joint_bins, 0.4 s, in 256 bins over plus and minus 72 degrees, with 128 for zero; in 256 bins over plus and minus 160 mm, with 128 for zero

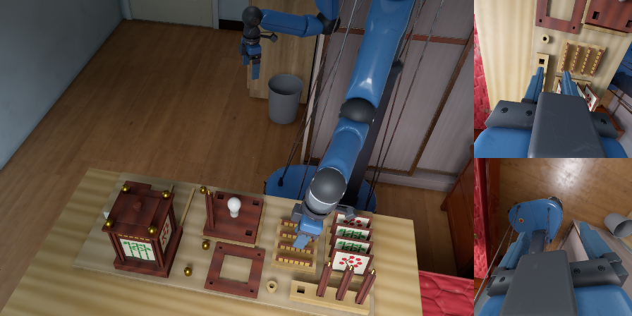R joints 2 -19 128 0 -109 -3, 310 -225 983, 1 0 -100, 0 -100 0, 94. L joints 46 29 76 10 -102 -76, 477 575 1017, 15 -9 -98, -52 -85 0, 34. Torso joints 827. Base. Camera 829 1082 1940, -23 -65 -72, -94 33 0

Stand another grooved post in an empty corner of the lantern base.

128 128 128 128 128 128 255 142 135 115 129 132 114 93 128 128 128 128
